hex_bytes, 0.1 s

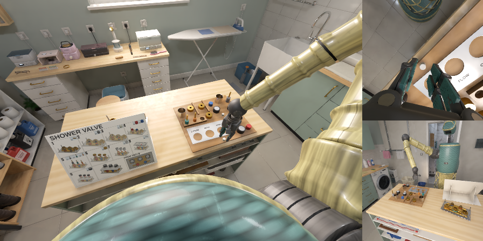R 268 687 458, 1 100 0, -72 1 69, 34. Base. Head -16 50. Camera 1615, 0 77 64, 100 0 0

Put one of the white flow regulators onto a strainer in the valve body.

803805835800800800B12800800800800800
